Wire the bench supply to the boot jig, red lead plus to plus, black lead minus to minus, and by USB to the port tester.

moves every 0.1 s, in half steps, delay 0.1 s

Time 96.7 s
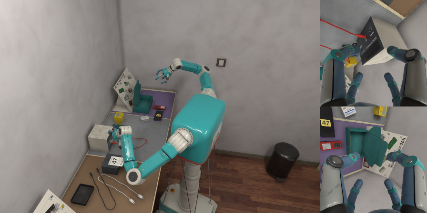C536 R503729668437574522452440564069t500458623i541500623m500541623r459500623e596721684 L422782541452572550453527416069t500541623i541500623m500459623r459500623e471778456

L467510436533458467500
L469512435533458467500
L469514435533458467500
L468516438532458465500
L465518437532458465500
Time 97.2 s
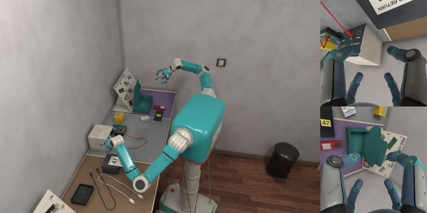C536 R503729668437574522452440564069t500458623i541500623m500541623r459500623e596721684 L413785524454571553502561421069t500541623i541500623m500459623r459500623e480785451

L465520437532458465500
L466524434529458464500
L464528433529460464500e511512508
L461534432531460463500
L461542432530458461500
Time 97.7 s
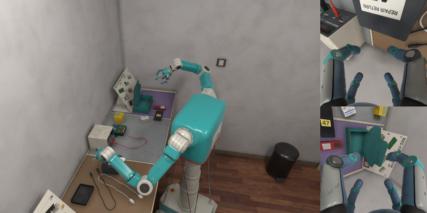C536 R503729667437574522452440564069t500458623i541500623m500541623r459500623e596721684 L403792507457570557551570451069t500541623i541500623m500459623r459500623e484789451

L459550433527460463500
L460558439526464466500
L468560456520470473500
L475560472515478480500
L485546487508486489500
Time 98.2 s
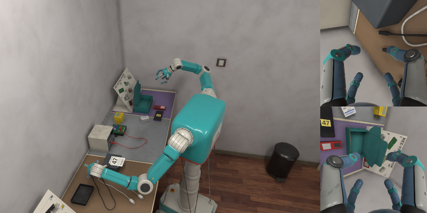C536 R503729668437574522452440564069t500458623i541500623m500541623r459500623e596721684 L393807491461570560583555491069t500541623i541500623m500459623r459500623e483789453

L494532496503494496500
L497516499
hold
hold
hold
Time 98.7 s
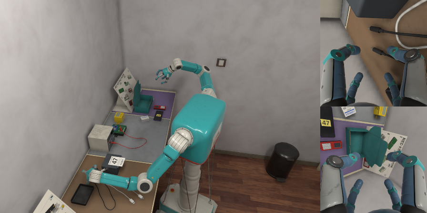C536 R503729668437574522452440564069t500458623i541500623m500541623r459500623e596721684 L390815489460570560586551498069t500541623i541500623m500459623r459500623e483790455

L501498502t500492500i492500500m500509500r508500500
L498500505t500488500i488500500m500512500r512500500
L498500510t500488500i488500500m500512500r512500500
L498500510500502500500t500496499i493500499m500507499r507500499
L496500511t500499500i499500500m500501500r501500500
L495500509500502500500t500496499i494500498m500506498r506500498
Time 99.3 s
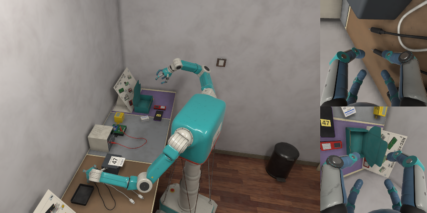C536 R503729668437574522452440564069t500458623i541500623m500541623r459500623e596721684 L389816491461570560586551497046t500530623i529500623m500471623r471500623e482789457

L496500511t500488497i484500495m500516495r516500495
L498500510500502500500t500499500i497500500m500503500r502500500
L497502508t500494499i491500498m500509498r509500498
L497502508t500505502i508500503m500492503r493500503
L497502508500502500500m500493502r494500502
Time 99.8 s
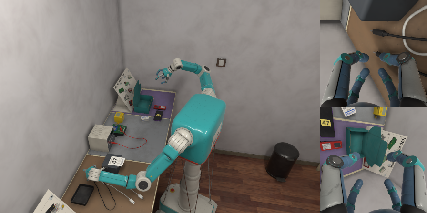C536 R503729668437574522452440564069t500458623i541500623m500541623r459500623e596721684 L388817494462570560586551496032t500524622i521500621m500479621r478500621e480789458

L497502508
L499502507
L500504504
L499504503
L499502503
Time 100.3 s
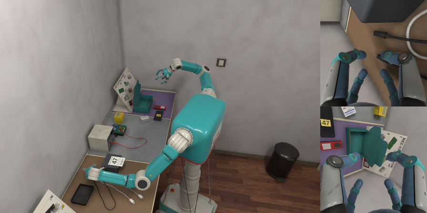C536 R503729668437574522452440564069t500458623i541500623m500541623r459500623e596721684 L387818496462570561586551495042t500527623i528500623m500473623r473500623e479789460

L501502502
L502504499
L502506499
L502506499
L500506500
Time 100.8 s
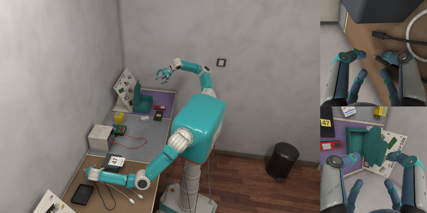C536 R503729668437574522452440564069t500458623i541500623m500541623r459500623e596721684 L387820496462570561586550495042t500528623i528500623m500472623r473500623e479789460

L499506498
L502506499
L502506499
L502506499
L502496499
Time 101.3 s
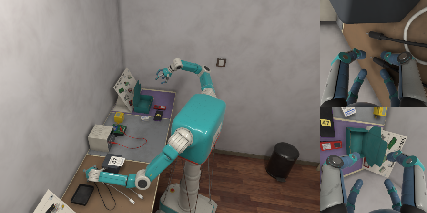C536 R504729668437574522452440564069t500458623i541500623m500541623r459500623e596721684 L387822496462570561586551495041t500526623i528500623m500472623r473500623e479789461

hold
Lt500502501
Lt500501500
hold
Lt500501500
hold
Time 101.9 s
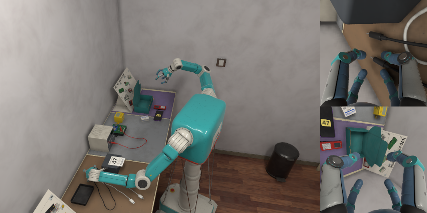C536 R503729668437574522452440564069t500458623i541500623m500541623r459500623e596721684 L387821496462570561586551495042t500527623i528500623m500472623r473500623e479789460

L500496500
hold
hold
L502496499
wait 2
L504498498501502502500
hold
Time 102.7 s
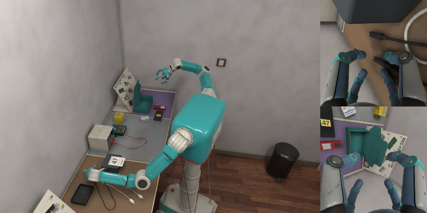C536 R503729668437574522452440564069t500458623i541500623m500541623r459500623e596721684 L387821496462570561586551495042t500528623i528500623m500472623r473500623e479789460

L504498498
L502500499t500496500i495500500m500504500r504500500
L502502499t500488500i488500500m500512500r512500500
L502504499t500488500i487500500m500512500
L502506499t500488500i487500500m500513500r512500500
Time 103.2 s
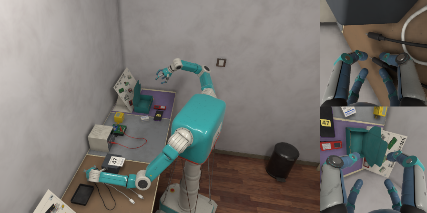C536 R503729668437574522452440564069t500458623i541500623m500541623r459500623e596721684 L388822496462569561586551495030t500521623i522500624m500478624r478500623e480789460

L502506499t500496499i494500498m500506498r505500498
L500504500t500490495i485500492m500515492r515500492
L501506502t500484490i477500484m500523484r525500484
L501506502t500480487i475500481m500525481r528500481
L502506499i481500486m500519486
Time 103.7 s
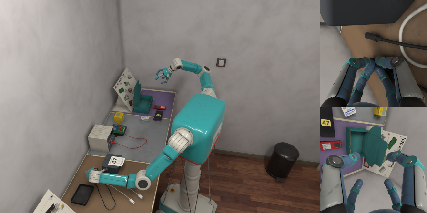C536 R503729668437574522452440564069t500458623i541500623m500541623r459500623e596721684 L388823496462569561586551495006t500513622i505500618m500494618r487500621e480790461

Li483500487
L500506500
hold
hold
L502484499
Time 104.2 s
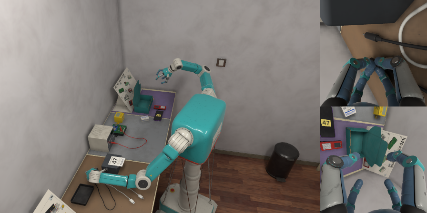C536 R504729668437574522452440564069t500458623i541500623m500541623r459500623e596721684 L388824496462569562586552495005t500512621i504500617m500494618r487500621e480790461

L502456499501500497500
L500422500
L501400502
L502384499503500501500
L502378499505500502500
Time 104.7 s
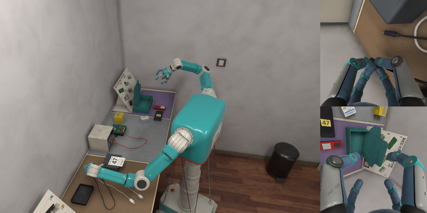C536 R503729668437574522452440564069t500458623i541500623m500541623r459500623e596721684 L388807496463569562586551495004t500512621i504500617m500494618r487500621e478787458

L502376499510500506500
L503376501513500509500
L505378502516500510500
L507376501519500511500
L508380503519500511500e478476506
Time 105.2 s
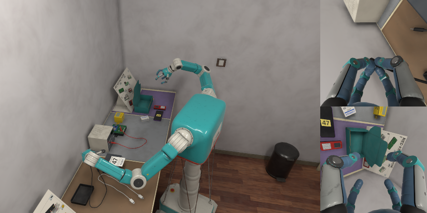C536 R503729668437574522452440564069t500458623i541500623m500541623r459500623e596721684 L388774496458559568583556502004t500512621i504500617m500494618r487500621e473780455

L511376504519500513500
L512378507519500513500
L514380507519500511500
L515380508519498511500
L515378508519498513500
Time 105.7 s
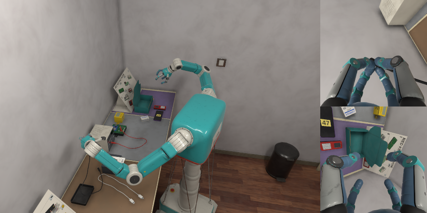C536 R503729668437574522452440564069t500458623i541500623m500541623r459500623e596721684 L391741498452542577576564513004t500512621i504500617m500494618r487500621e467772456

L516380510518500514500
L518380509517500512500e471456518
L518378509519500511500
L516380510519500511500
L513380509519498513500
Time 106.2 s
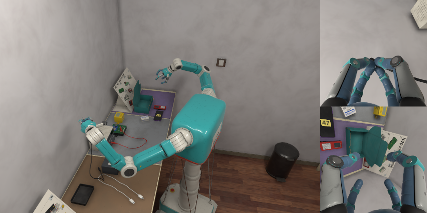C536 R503729668437574522452440564069t500458623i541500623m500541623r459500623e596721684 L394708501448522582568568525004t500512621i504500617m500494618r487500621e459760460

L512380507519498513500
L512380506519500511500
L511378504519500513500
L508378503519498513500e482428527
L507378501519498513500
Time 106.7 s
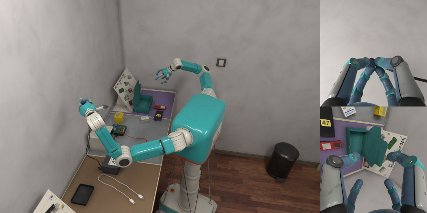C536 R503729668437574522452440564069t500458623i541500623m500541623r459500623e596721684 L397675503446502584560570538004t500512621i504500617m500494618r487500621e453743464

L504380500517498512500
L502380499517498512500
L502380499519498511500
L502384499517500512500
L504400498511500508500
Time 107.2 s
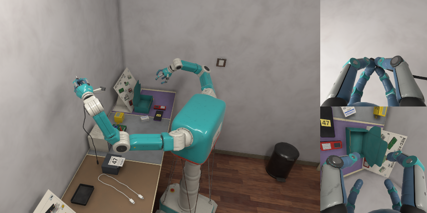C536 R503729668437574522452440564069t500458623i541500623m500541623r459500623e596721684 L397642504445482582552569550004t500512621i504500617m500494618r487500621e451721470

L503418496506498504500
L503438496505498502500
L502456499
L500476500
L502490499
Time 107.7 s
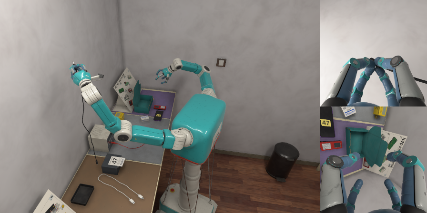C536 R503729668437574522452440564069t500458623i541500623m500541623r459500623e596721684 L397625504446477581550568553004t500512621i504500617m500494618r487500621e454703473

hold
hold
hold
hold
L502498499
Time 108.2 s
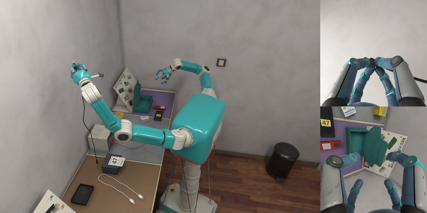C536 R503729668437574522452440564069t500458623i541500623m500541623r459500623e596721684 L397625503445477581550568553004t500512621i504500617m500494618r487500621e455702473

hold
hold
hold
hold
hold
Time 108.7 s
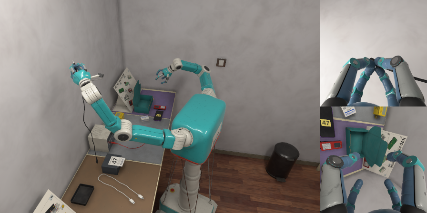C536 R503729668437574522452440564069t500458623i541500623m500541623r459500623e596721684 L397625503446477581550568553004t500512621i504500617m500494618r487500621e455702473

hold
hold
hold
hold
hold
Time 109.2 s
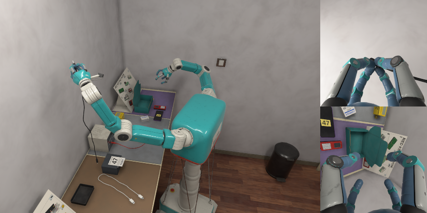C536 R503729668437574522452440564069t500458623i541500623m500541623r459500623e596721684 L397625504446477581550568553004t500512621i504500617m500494618r487500621e455702473

hold
hold
hold
hold
hold
hold
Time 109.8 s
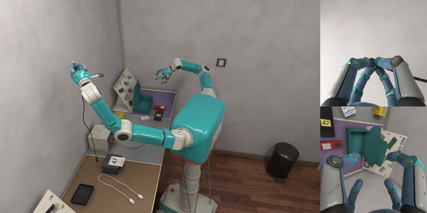C536 R503729668437574522452440564069t500458623i541500623m500541623r459500623e596721684 L397625504446477581550568553004t500512621i504500617m500494618r487500621e455702473

hold
hold
hold
hold
hold
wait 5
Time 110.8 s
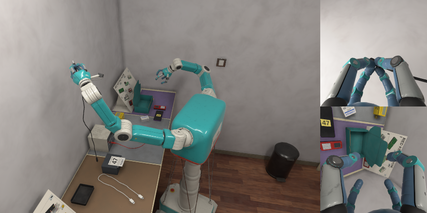C536 R503729668437574522452440564069t500458623i541500623m500541623r459500623e596721684 L397625503446477581550568553004t500512621i504500617m500494618r487500621e455702473

L505496502498500501500
L508496507
L513496514498500501500
L515498517497500499500
L519498522496500497500
L523498525496502497500
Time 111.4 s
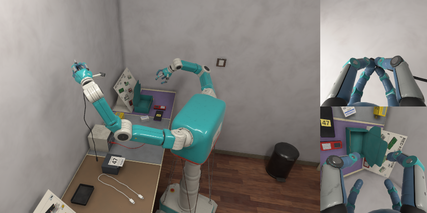C536 R503729668437574522452440564069t500458623i541500623m500541623r459500623e596721684 L399625506445478581550569552004t500512621i504500617m500494618r487500621e454702474

L527498529495502498500
L529496533495502498500
L534496539494502496500
L539498544494502496500
L541498549493500495500
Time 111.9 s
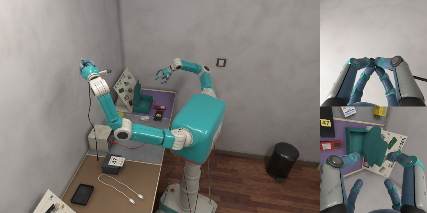C536 R503729668437574522452440564069t500458623i541500623m500541623r459500623e596721684 L406625515446483583553570548004t500512621i504500617m500494618r487500621e454703477

L543498553493500495500
L549498556491502495500
L551500560490504494500
L554500567490504494500
L558500570490502494500
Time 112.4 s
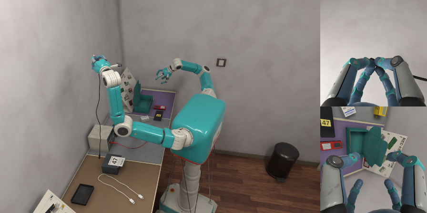C536 R503729668437574522452440564069t500458623i541500623m500541623r459500623e596721684 L418626530446492584557571543004t500512621i504500617m500494618r487500621e454701483

L559500572488502494500
L559498572488502494500
L559500572489502492500
L560502571489502492500
L559504572488502494500
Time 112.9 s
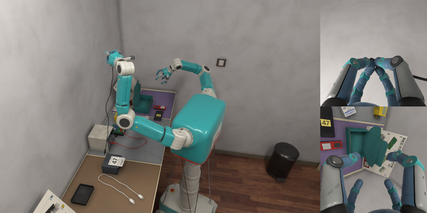C536 R503729668437574522452440564069t500458623i541500623m500541623r459500623e596721684 L435627551448505585562570534004t500512621i504500617m500494618r487500621e458694496

L559504572488502494500
L559504572490502494500
L559504572490504494500
L559506572488504494500
L559506572488502494500
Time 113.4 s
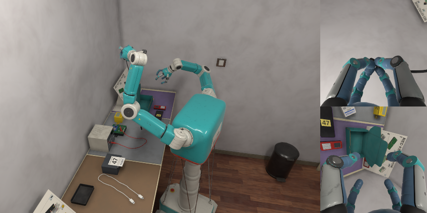C536 R503729668437574522452440564069t500458623i541500623m500541623r459500623e596721684 L449629569450515585566570526004t500511621i504500617m500494618r487500621e463689506

L559506572490502494500
L558506570490502494500
L557508568490502494500
L554510563490502494500
L550512558491502495500
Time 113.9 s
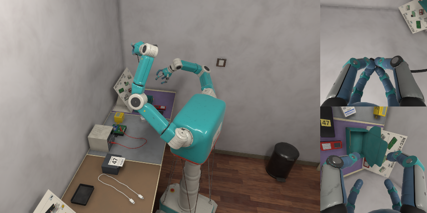C536 R503729668437574522452440564069t500458623i541500623m500541623r459500623e596721684 L464632589452527584571568518004t500511621i504500617m500494618r487500621e473683518

L546512554491502495500
L541512549493502495500
L538514546494502496500
L533516542495500498500
L531516536495500498500
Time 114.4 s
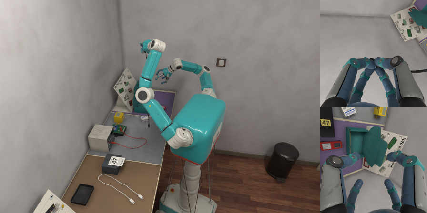C536 R503729668437574522452440564069t500458623i541500623m500541623r459500623e596721684 L476636603455535582574566512004t500511621i504500617m500494618r487500621e482679528

L528516531495502498500
L524518526495502498500
L519520522496500497500
L518520518
L511512508499500498500
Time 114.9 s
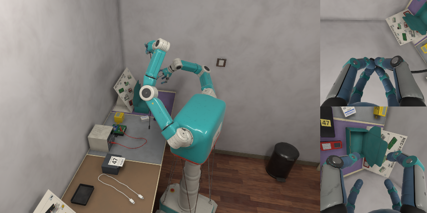C536 R503729668437574522452440564069t500458623i541500623m500541623r459500623e596721684 L483642612456540581575565509004t500511621i504500617m500494618r487500621e487680533

hold
hold
L502496499
hold
hold
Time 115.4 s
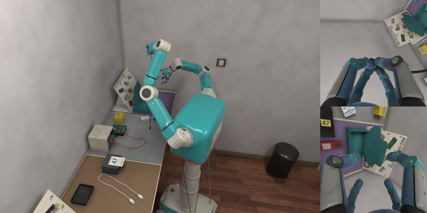C536 R503729668437574522452440564069t500458623i541500623m500541623r459500623e596721684 L484644613456541580576565508004t500511621i504500617m500494618r487500621e487681534

hold
L506506504498502501500
L508518507
L505530506
L503538501
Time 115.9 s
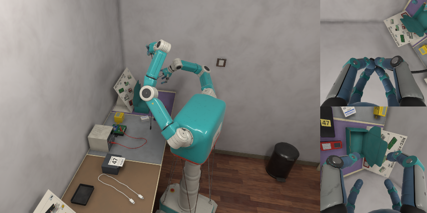C536 R503729668437574522452440564069t500458623i541500623m500541623r459500623e596721684 L484646614457541580576565507004t500511621i504500617m500494618r487500621e486682535

L501554497
L505568491499498498500
L518574478496498497500
L531570463495498498500e463542487
L538564451492498497500e466512470
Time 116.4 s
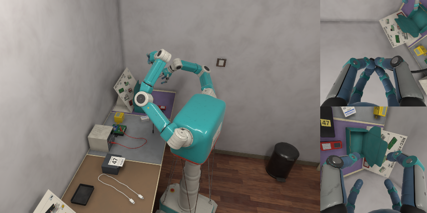C536 R503729668437574522452440564069t500458623i541500623m500541623r459500623e596721684 L486662612457542580576564507004t500511621i504500617m500494618r487500621e478695536

L541558443490496494500e469490457
L532560441488494493500e469482448
L519566442486494493500e468484442
L505570445488496493500e467488436
L495572447487496491500e466488430
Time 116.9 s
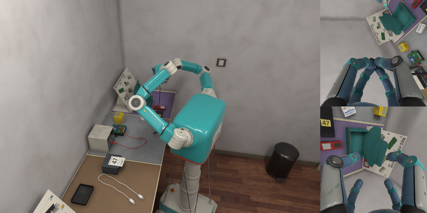C536 R503729668437574522452440564069t500458623i541500623m500541623r459500623e596721684 L494680597456550574579562505004t500511621i504500617m500494618r487500621e469694524

L487574451487496491500e472488427
L485574454488496493500e476486423
L479574457488494493500e477500433
L475574457488494493500e474522450
L471576458487496491500e472540460
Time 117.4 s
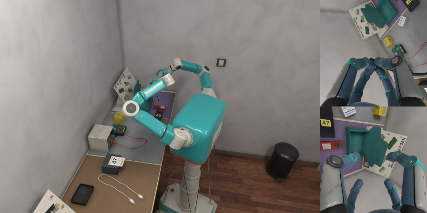C536 R503729668437574522452440564069t500458623i541500623m500541623r459500623e596721684 L490701584457561566583556502004t500511621i504500617m500494618r487500621e461692505

L469574459487496491500
L467572458489494492500
L465572459490494494500
L462572463490492494500
L459570464491488495500
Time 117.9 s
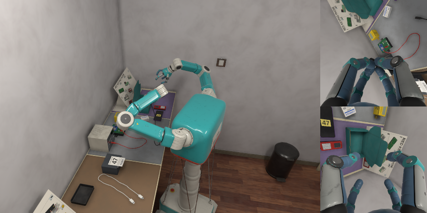C536 R503729668437574522452440564069t500458623i541500623m500541623r459500623e596721684 L481722573459571557587550501004t500511621i504500617m500494618r487500621e454704493

L454568464496484497500
L452568465499482498500
L451568466500478500500
L448566470501478502500
L444564471501478502500
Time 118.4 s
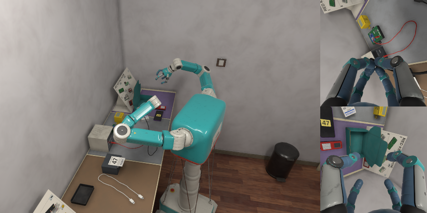C536 R503729667437574522452440564069t500458623i541500623m500541623r459500623e596721684 L468742563453574548587548512004t500511621i504500617m500494618r487500621e450717481

L442562470501476502500
L441562473502476504500
Re500500500 L441562475502476504500e502536468
L443566478501476502500e504534476
L444566480501478502500e505546482
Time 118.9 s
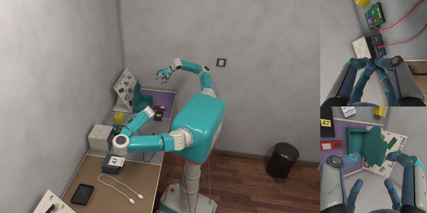C536 R503729668437574522452440564069t500458623i541500623m500541623r459500623e596721684 L452760556442572537581549531004t500511621i504500617m500494618r487500621e450728471

L445570482502478504500e506558484
L448572485502476504500e505554493
L451574490501476502500e505548502
L455578495501478502500e505546511
L457580498501480502500
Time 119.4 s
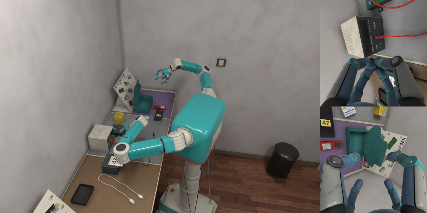C536 R503729667437574522452440564069t500458623i541500623m500541623r459500623e596721684 L437780551434571525572550549004t500511621i504500617m500494618r487500621e452741469

L461580501501480502500
L464580504501484502500
L467578505499490503500e508540516
L470566503e508530512
L477554502501498502500e508526507
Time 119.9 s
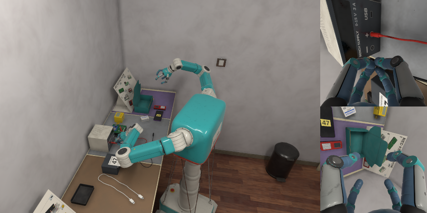C536 R503729668437574522452440564069t500458623i541500623m500541623r459500623e596721684 L426803552430570514562551559004t500511621i504500617m500494618r487500621e454754473

L483538501e507520505
L489528501e504514505
L496512500
hold
hold
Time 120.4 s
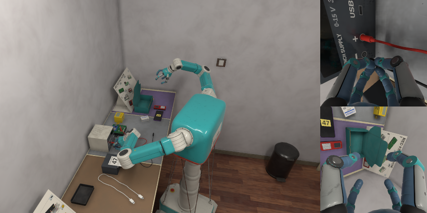C536 R503729668437574522452440564069t500458623i541500623m500541623r459500623e596721684 L421813552429569513561552560004t500511621i504500617m500494618r487500621e455759475

hold
hold
L498496501501502497500
L496498500500506496500
L493500499499508494500
L493500499500508496500
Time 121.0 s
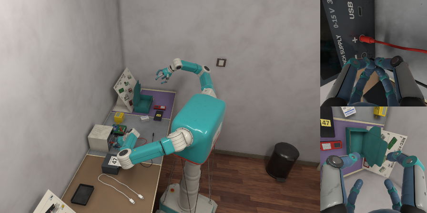C536 R503729668437574522452440564069t500458623i541500623m500541623r459500623e596721684 L421813553431571515564550558004t500511621i504500617m500494618r487500621e455758474

L494500501498506496500
L494500501499504498500
L494498501
L493498499500502500500
L494498501
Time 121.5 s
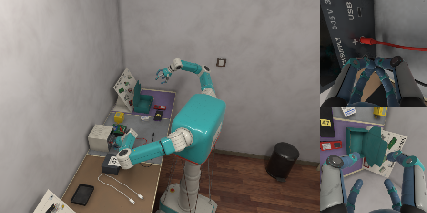C536 R503729668437574522452440564069t500458623i541500623m500541623r459500623e596721684 L419814553433572518568549555004t500511621i504500617m500494618r487500621e455757473

L494496501
L496496502
L496496500
L494498501
L494498501
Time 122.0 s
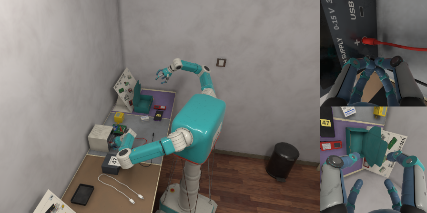C536 R503729668437574522452440564069t500458623i541500623m500541623r459500623e596721684 L417814553434573518568549554004t500511621i504500617m500494618r487500622e455757473

L495496503
L492496502
L492496502
L502498499500500500500
hold
